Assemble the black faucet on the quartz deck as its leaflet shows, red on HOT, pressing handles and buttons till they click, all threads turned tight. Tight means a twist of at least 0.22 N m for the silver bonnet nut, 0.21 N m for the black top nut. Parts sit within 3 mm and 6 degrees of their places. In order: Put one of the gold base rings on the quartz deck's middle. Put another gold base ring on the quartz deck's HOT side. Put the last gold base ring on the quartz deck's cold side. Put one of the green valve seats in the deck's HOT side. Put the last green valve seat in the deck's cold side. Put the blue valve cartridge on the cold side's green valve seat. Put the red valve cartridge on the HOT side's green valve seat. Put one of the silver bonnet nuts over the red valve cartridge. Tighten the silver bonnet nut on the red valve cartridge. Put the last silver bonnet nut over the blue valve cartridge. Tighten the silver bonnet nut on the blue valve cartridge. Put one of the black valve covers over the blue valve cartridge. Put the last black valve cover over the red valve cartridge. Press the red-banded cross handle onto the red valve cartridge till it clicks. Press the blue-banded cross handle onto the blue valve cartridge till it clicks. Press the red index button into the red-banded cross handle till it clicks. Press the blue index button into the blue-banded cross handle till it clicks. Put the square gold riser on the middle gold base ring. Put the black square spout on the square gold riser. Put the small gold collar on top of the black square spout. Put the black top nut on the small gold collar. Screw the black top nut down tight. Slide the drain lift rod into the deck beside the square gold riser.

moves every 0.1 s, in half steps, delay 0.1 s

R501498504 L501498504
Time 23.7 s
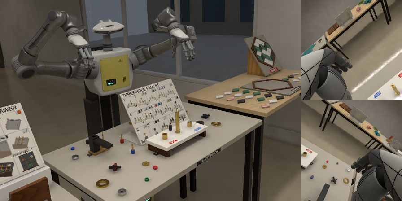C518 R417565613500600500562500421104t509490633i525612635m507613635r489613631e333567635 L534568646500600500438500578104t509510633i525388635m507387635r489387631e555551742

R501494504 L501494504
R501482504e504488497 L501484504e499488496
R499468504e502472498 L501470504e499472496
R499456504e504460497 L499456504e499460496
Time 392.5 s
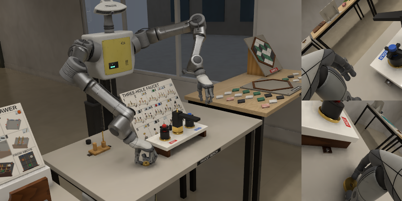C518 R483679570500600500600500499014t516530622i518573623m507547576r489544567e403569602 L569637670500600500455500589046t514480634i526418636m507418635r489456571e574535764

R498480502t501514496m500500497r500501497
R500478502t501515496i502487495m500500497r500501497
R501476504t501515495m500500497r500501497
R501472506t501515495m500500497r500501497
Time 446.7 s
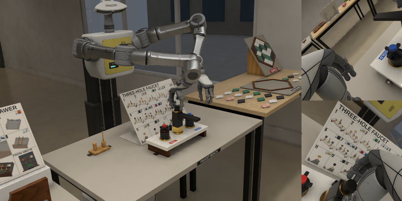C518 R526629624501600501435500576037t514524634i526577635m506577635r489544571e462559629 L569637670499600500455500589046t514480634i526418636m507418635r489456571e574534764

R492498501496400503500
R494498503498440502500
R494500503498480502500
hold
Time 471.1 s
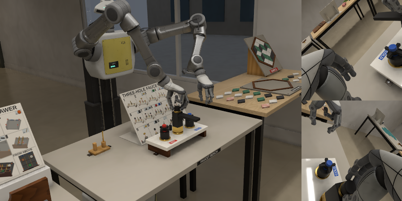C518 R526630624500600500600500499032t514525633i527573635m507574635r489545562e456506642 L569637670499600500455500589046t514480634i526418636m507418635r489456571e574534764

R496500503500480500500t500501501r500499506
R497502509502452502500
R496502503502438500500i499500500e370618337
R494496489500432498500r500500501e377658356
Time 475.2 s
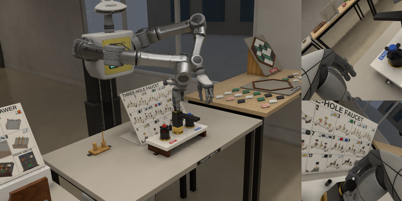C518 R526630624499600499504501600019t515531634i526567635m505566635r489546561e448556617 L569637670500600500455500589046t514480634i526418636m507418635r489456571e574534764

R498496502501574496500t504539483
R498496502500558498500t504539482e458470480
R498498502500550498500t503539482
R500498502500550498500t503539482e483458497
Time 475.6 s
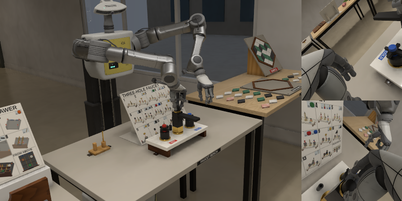C518 R526630624499600500556500583019t515531634i526567635m505565635r489546560e434548610 L569637670500600500455500589046t514480634i526418636m507418635r489456571e574534764

R498496502500550498500t503539482
R500498502500550498500t503539482m501484492
R500498502500548500500t503539483e521428527
R501498504498548500500t503539482
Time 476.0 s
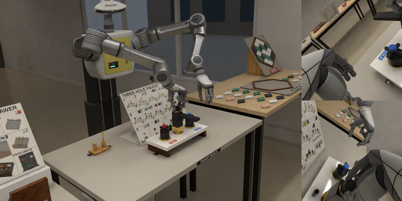C518 R526630624500600501583500556019t515531634i526567635m505565635r489546560e430536610 L569637670500600500455500589046t514480634i526418636m507418635r489456571e574534764

R501498506498550500500t503539482
R501498506498550500500t503540482
R501498504498550500500t503540482
R500498502498548500500t503540482i496481492
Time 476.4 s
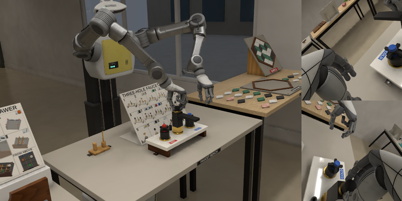C518 R526630624500600501598500522019t515531634i526566635m507566635r489546560e443515625 L569637670500600500455500589046t514480634i526418636m507418635r489456571e574534764

R500496502496530501500t503540482
Rt503540482
Rt503540482
Rt503540481
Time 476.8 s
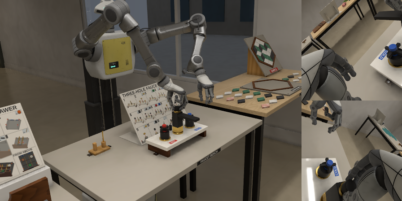C518 R526630624500600500600500500019t515530634i525567635m507566635r489546560e455507641 L569637670499600500455500589046t514480634i526418636m507418635r489456571e574535764

Rt502531488i498485495m499488495
Rt500511497i499495498m500496498
R500498502500502500500t500499500i500501500m500501500
hold
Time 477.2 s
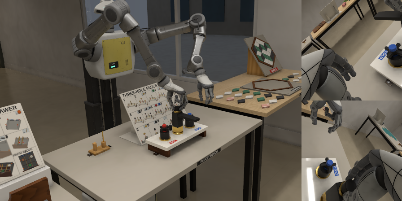C518 R526630624500600500600500500020t515530634i525567635m507566635r489546560e456507641 L569637670500600500455500589046t514480634i526418636m507418635r489456571e574535764

Ri500501500m500501500
Rt500501500i500501500m500501500
Rt500499499i500503500m500503500
Rt499496499i500507500m500508500r500499503
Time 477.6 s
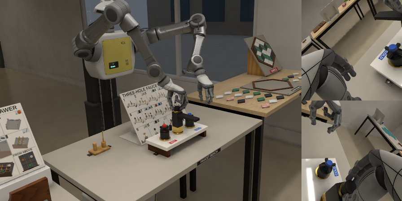C518 R526630624500600500600500499025t515527634i525568635m507567635r489546560e456507641 L569637670500600500455500589046t514480634i526418636m507418635r489456571e574535764

Rt499495499i500508500m500509500r500499506
R496498501t499497500r500499506
R496498501500494500500t500500501r500499506
R497500505500468502500r500499505
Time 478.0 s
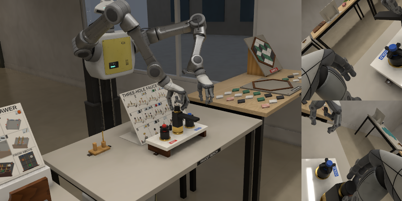C518 R526630624500600500600500499038t514522633i525576635m507576635r489545565e456507642 L569637670499600500455500589046t514480634i526418636m507418635r489456571e574535764

R497502507502440502500r500498504
R496500499502428498500t500501500r500499503e365646333
R493494483499428496500
R492494491502426498500t500502499e442656428
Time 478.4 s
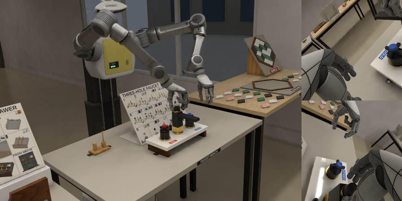C518 R527630626498600500593501536038t514523634i525577635m507577635r489543571e438523618 L569637670500600500455500589046t514480634i526418636m507418635r489456571e574535764

R493496497502420498500t500501500e491630471
R497496505502410500500
R497498507502404502500e571582527
R497500505504404501500
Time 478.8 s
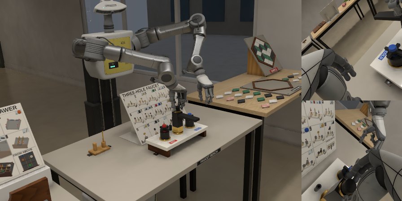C518 R526630624500600498556501583037t514524634i525577635m507577635r489543571e433549609 L569637670500600500455500589046t514480634i526418636m507418635r489456571e574535764

R497500505502404502500e601546561
R494500503500406502500
R495496505500434502500
hold
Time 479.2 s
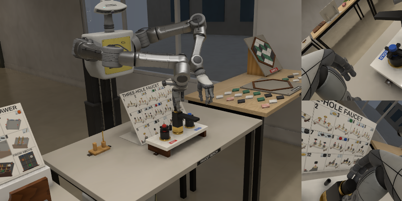C518 R526630624501600500488500599037t514524634i525577635m507577635r489543571e451558619 L569637670500600500455500589046t514480634i526418636m507418635r489456571e574534764

hold
hold
hold
hold
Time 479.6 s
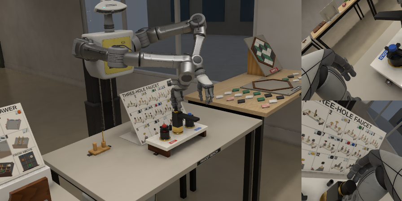C518 R526630624500600500477500597037t514524634i525577635m507577635r489543571e454559622 L569637670500600500455500589046t514480634i526418636m507418635r489456571e574534764

hold
R498498500
hold
hold
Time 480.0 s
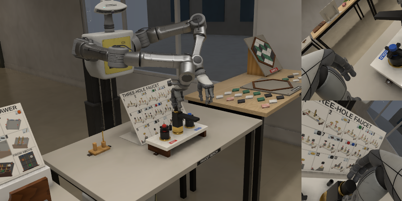C518 R526630624500600500477500597037t514524634i525577635m507577635r489543571e454559622 L569637670499600500455500589046t514480634i526418636m507418635r489456571e574534764

R494498501t500501500
Rt501505500i501497500m500496500
R494500501i501496500
Rt501505500m500496500
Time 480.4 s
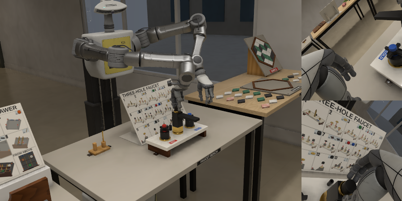C518 R526630624500600500477500597035t514526634i525577635m507576635r489543571e454559622 L569637670499600500455500589046t514480634i526418636m507418635r489456571e574534764

R494498501t501504500i500496500m500496500
Rt500501500i500496500m500496500
Rt500499500i500496500m500496500
Ri500496500m500495500
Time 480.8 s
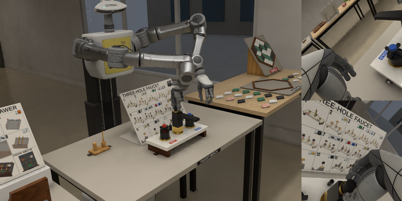C518 R526630624500600500477500597025t515529634i526571635m507571635r489543571e454560622 L569637670499600500455500589046t514480634i526418636m507418635r489456571e574534764

Ri500496500m500498500
Rt501509498i499497499m500497499
R496498499t502523493i498492497m499492496r500500497
R496498499500502500500t503531489i497487495m499487494
R496498501500520500500t503529490m499486494r500500497e491494493
R496496501500540500500t503530489i498485495m500484493r500500497
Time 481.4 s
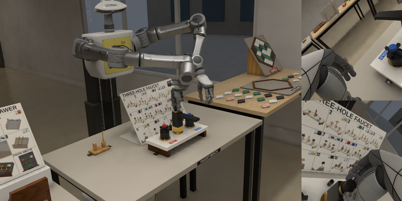C518 R526630624500600501477499597021t515531634i525569635m506569635r489544569e454560622 L569637670499600500455500589046t514480634i526418636m507418635r489456571e574534764

R496496501500550500500t503533486i498483494m500482491r500500497
R494498501500552498500t504537483i497482493m499480490r500500497
R494498501500552498500t504539482i497482493m498479489r500501497e454488469
R494498501500552500500t504539482r500501497
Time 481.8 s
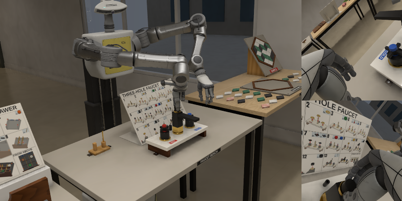C518 R526630624500600500510500599021t515531634i526567635m507569635r489544566e445557616 L569637670499600500455500589046t514480634i526418636m507418635r489456571e574534764

R492496503500552500500t504539482i496480492m500484492r500501497
R491496506500550498500t504538482m501488494r500501497e460480478
R491496506502532498500t504538483i495479492m501489495e478484489
Rt504538483r500501498e496496499
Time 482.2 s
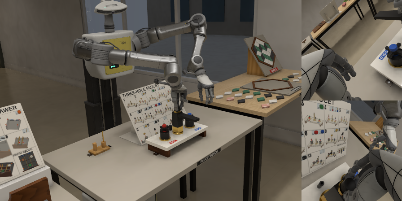C518 R527630623500600500545501589017t516533633i527569635m505563633r489545562e436552610 L569637670499600500455500589046t514480634i526418636m507418635r489456571e574534764

Rt503538483i495477492r500501499
Rt503538482
R491496508500506500500t503538482i495477491
R491496508500518502500t503538482
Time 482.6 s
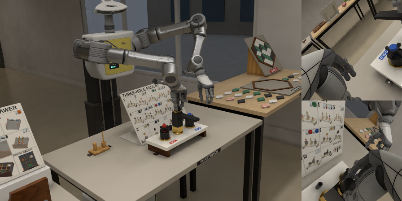C518 R527630623500600500549500587017t516533634i527570636m506563633r489546560e434551610 L569637670499600500455500589046t514480634i526418636m507418635r489456571e574534764

R491498508500530502500t503538482
R491496508500534500500t503538483
R491496508500534500500t503538483
R493496507500522500500t503538483
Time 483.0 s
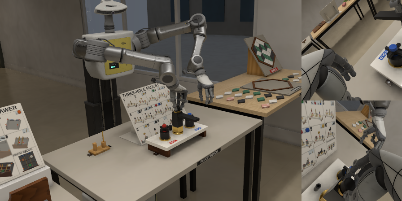C518 R526630623500600500564500577017t516533634i530569635m506564634r489546560e431548609 L569637670499600500455500589046t514480634i526418636m507418635r489456571e574534764

Rt503537483
Rt503537483m500485493
Rt503537483i492477491
R495498507500502500500t502529488i494482493m500489495
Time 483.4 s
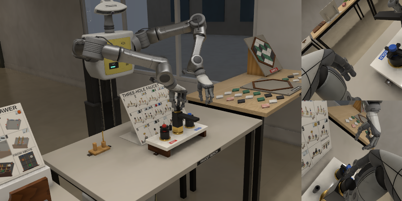C518 R526630623500600500570500571017t516533634i530568635m506565634r489546560e429545608 L569637670499600500455500589046t514480634i526418636m507418635r489456571e574535764

Rt500510497i498494498m501496498
Rt500500499i502499500m500501500
Rt500499500i501500500
Ri500501500m500501500
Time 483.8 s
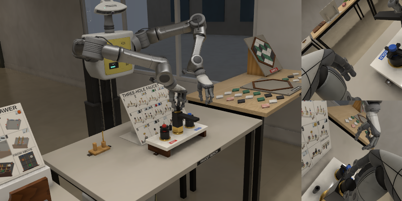C518 R526630623500600500571500571019t516532634i530569635m506566634r489546560e429545608 L569637670500600500455500589046t514480634i526418636m507418635r489456571e574535764

Rt500501500i500502500m500501500
Rt500499500i500504500m500503500
Rt499495500i499506500m501507500r500499503
Rt499492500i498506500m501511500r500498506
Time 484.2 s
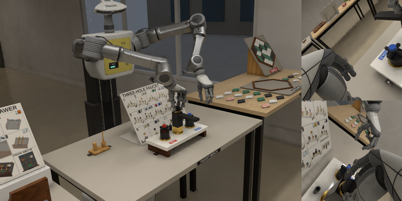C518 R526630624500600500571500570024t515530634i530571635m505568634r489546560e429545608 L569637670500600500455500589046t514480634i526418636m507418635r489456571e574535764

Rt499494500i497504500m501507501r500497507
Rt500498500i497502500r500498507
Rr500500505
R498494500
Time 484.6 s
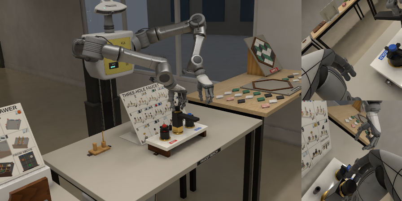C518 R526630624500600500571500570038t514523634i527577635m506578635r489543568e429545608 L569637670500600500455500589046t514480634i526418636m507418635r489456571e574535764

R498478500r500500502
R492462501
R469464499e481474495
R442476495
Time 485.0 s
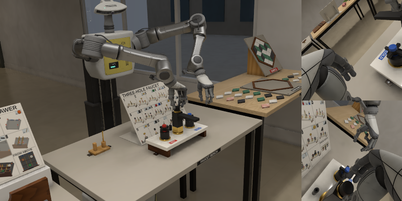C518 R526626624500600500571500570037t514524634i526577635m506577635r489543571e428543608 L569637670499600500455500589046t514480634i526418636m507418635r489456571e574535764

R416486491500498500500
R397496488
R389500488e412488484
R387500488502498502500e407490489
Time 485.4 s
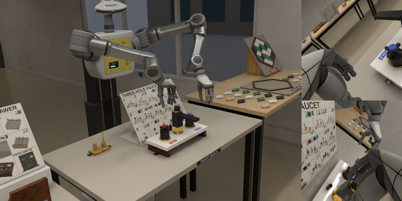C518 R509623622500600500571500571037t514524634i526577635m506577635r489543571e413537605 L569637670499600500455500589046t514480634i526418636m507418635r489456571e574535764

R389498490e408494493
R389500490500498502500e409494499
R389500490500498502500e405498503
R389498490e408498509
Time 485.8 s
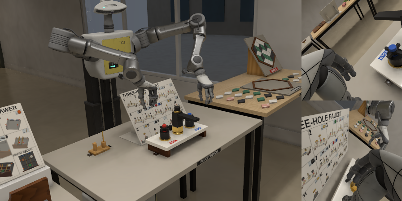C518 R485623620501600500570500572037t514524634i526577635m506577635r489543571e391534604 L569637670499600500455500589046t514480634i526418636m507418635r489456571e574535764

R389498490500498502500
R389500490
R389500490502498502500
R389502490502498502500
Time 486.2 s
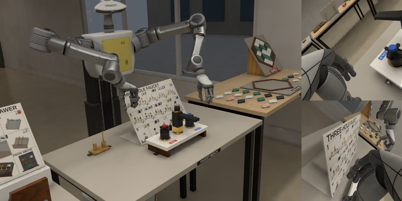C518 R462623617501600499569500572037t514524634i526577635m506577635r489543571e369533607 L569637670500600500455500589046t514480634i526418636m507418635r489456571e574535764

R391512489500498502500e426500530
R393522489500498502500e436502531
R405538491500498502500e449508524
R420552493e466514516
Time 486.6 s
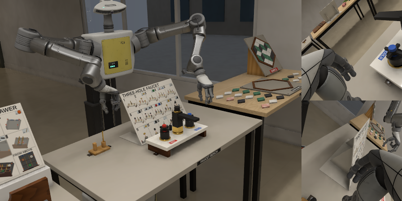C518 R438625615501600500568499573037t514524634i526577635m506577635r489543571e350533615 L569637670500600500455500589046t514480634i526418636m507418635r489456571e574535763

R442548495500498502500e483510507
R461534498
R482516499
hold
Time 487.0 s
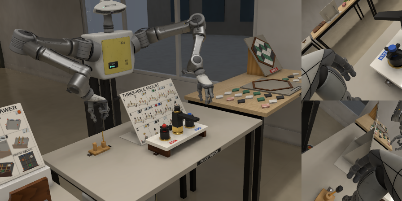C518 R425635614501600501567499574037t514524634i526577635m506577635r489543571e344535618 L569637670500600500455500589046t514480634i526418636m507418635r489456571e574535763

hold
hold
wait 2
R501498504
hold
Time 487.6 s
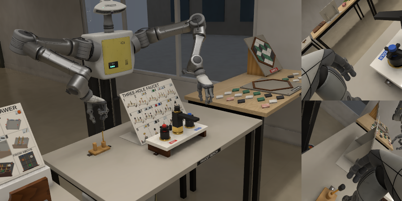C518 R424636613500600500567500574037t514524634i526577635m506577635r489543571e344535618 L569637670500600500455500589046t514480634i526418636m507418635r489456571e574535763

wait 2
R500498502i500502501m500499500
Rt499492502i498510502m500490494
Rt497480502i496522502m499474475
Rt495471500i495529499m500473459
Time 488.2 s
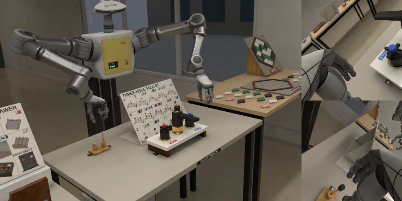C518 R424636614500600500567500574039t514522634i526581637m506575634r489543571e344535618 L569637670500600500455500589046t514480634i526418636m507418635r489456571e574535763

Rt496474498i494524497m500483459
Ri497513497m501495471
Ri496504498m501498489
Rm500499494
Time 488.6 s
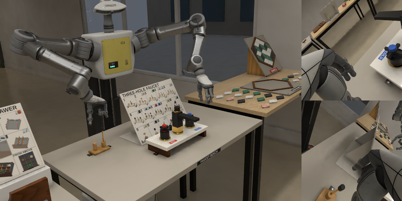C518 R424636614500600500567500574071t509492633i519611635m506548587r489543571e344535618 L569637670500600500455500589046t514480634i526418636m507418635r489456571e574535763

Rm500500497
hold
hold
R501500504t501506501i500493501
R501502506t501509501i499489501
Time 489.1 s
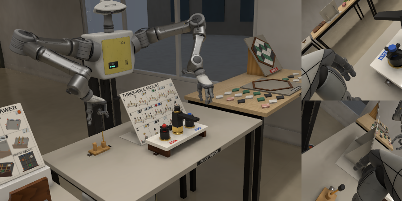C518 R424636614500600500567500574073t509490633i517612634m506547581r489543571e344535618 L569637670500600500455500589046t514480634i526418636m507418635r489456571e574535763

R501504506t502511501i500487501
R501504504t502511500i500489500
R503504504t502511500i500489500
R503504506t502511500i500490500
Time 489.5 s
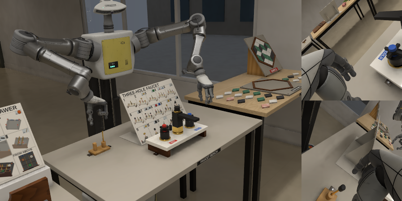C518 R424637614500600500567500574054t511502634i516598635m506547581r489543571e344535618 L569637670500600500455500589046t514480634i526418636m507418635r489456571e574535763

R501504506t502511500i500489500
R501502506t502511500i500489500
R503502506t502510500i500489500
R503504504t502508500i500489500
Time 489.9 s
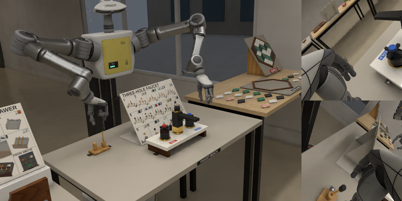C518 R425638615500600500567500574034t513515634i516584635m506547581r489543571e345536617 L569637670500600500455500589046t514480634i526418636m507418635r489456571e574535763

R501504504t501507500i500496500
R501504504t501507500i500495500
R501504506t500501500i500495499
R501504506t501513497i502481495m500500497r500501498
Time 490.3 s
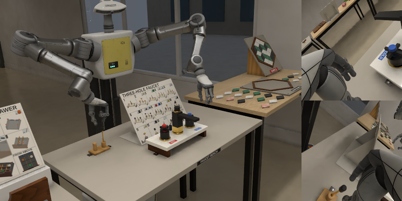C518 R425639615500600501567500574020t514525634i517576635m507547580r489543571e345536617 L569637670500600500455500589046t514480634i526418636m507418635r489456571e574535763

R503504504t500500501i499499500m501500500r500501500
R503502504t500501500i500502501m500500501
R501502504t501512497i501493498m500500499r500500499
R501504506t500499500i500504501m499500500r500499501
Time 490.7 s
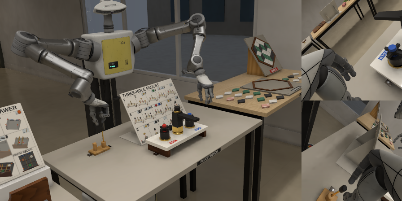C518 R426641615500600500567500574013t515529634i517569635m507547580r489544571e346537616 L569637670500600500455500589046t514480634i526418636m507418635r489456571e574535763

R501504506i499505501
R501504506
R503504504t499497501m500500501
R503504504
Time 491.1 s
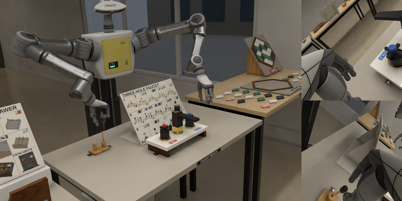C518 R426642616500600500567500574014t515529634i517571635m506547580r489543572e347538616 L569637670500600500455500589046t514480634i526418636m507418635r489456571e574535763

R501504504
R501504504
R501502504
R501504504
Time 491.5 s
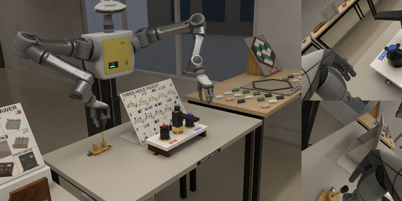C518 R427643616500600501567500574015t515528634i517572635m507547580r489543572e347538615 L569637670500600500455500589046t514480634i526418636m507418635r489456571e574535763

R501512506
R501520504
R501524504
R501522504
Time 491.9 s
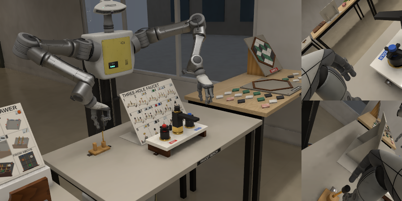C518 R427646617500600501567500574015t515528634i517572635m507547580r489543572e349540614 L569637670500600500455500589046t514480634i526418636m507418635r489456571e574535763

R500514502
R498504502
hold
hold
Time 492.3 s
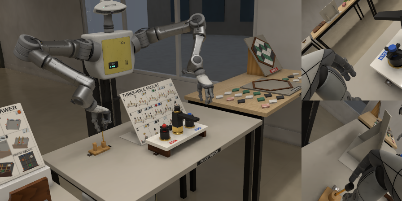C518 R427650617500600501567500574015t515528634i517572635m507547580r489543572e350541613 L569637670500600500455500589046t514480634i526418636m507418635r489456571e574535763

Rt501503500i500499500
Rt501506500i500496500
Rt501506500
Rt501505500i500496500
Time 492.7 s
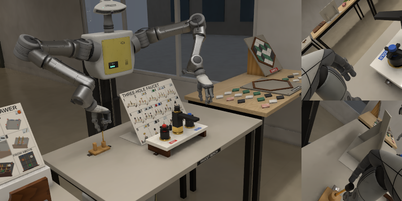C518 R427650617500600500567500574010t516532634i517570635m507547580r489543572e350541613 L569637670500600500455500589046t514480634i526418636m507418635r489456571e574535763

Rt501504500i500496500
Rt501504500i500496500
Rt501504500i500495500
R500498502t500502499i500498499
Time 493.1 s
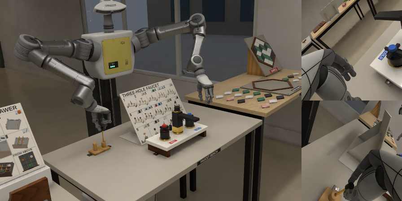C518 R427650617500600500567500574004t516537635i517566636m507547580r489543572e350541613 L569637670500600500455500589046t514480634i526418636m507418635r489456571e574535763

Rt501506498i501494498m500500498r500501498
Rt501510496i502490496m500500496r500500497
R500494502t501511497i502490497r500500497
R498480502t501511497i502490497m500500497r500500497
